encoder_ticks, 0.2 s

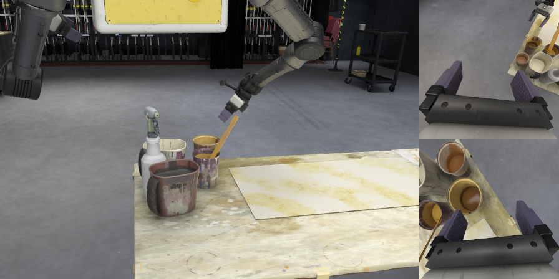R joints 23 57 -59 80 -79 32 -62, 452 -371 224, 32 50 -80, 82 -57 -4, 94. L joints 26 18 2 108 68 -90 118, 550 207 565, 40 -76 -50, -90 -24 -36, 94. Torso joints 659. Base. Camera -917 187 665, 88 -31 -35, -33 -94 2
2307,2695,1373,2957,1144,2416,1343,94,2343,2256,2066,3273,2821,1025,3389,94,659,0,0,2048

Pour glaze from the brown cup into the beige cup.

2313,2639,1357,2901,1135,2431,1326,94,2342,2256,2066,3273,2822,1025,3389,94,659,0,0,2048
